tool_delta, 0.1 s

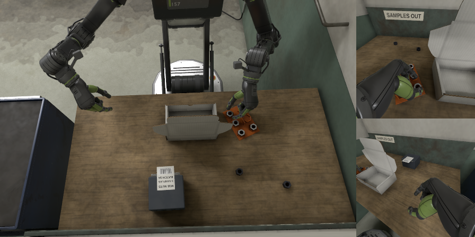R -291 803 413, 58 80 14, 20 2 -98, 22, tips 15 21 125, 15 72 125, 6 43 74, -10 40 66, -22 39 60. L 181 882 400, -55 80 -25, -41 0 91, 17, tips 15 -24 124, 15 -68 125, 7 -45 64, -10 -42 57, -22 -41 52. Base. Camera 1774, -3 92 39, 100 4 0

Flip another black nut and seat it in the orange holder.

R500500500t500500500i500500500m500500501r500500500l500500500 L515470499502500497504t500503500i500496500m500500506r500501506l501501504
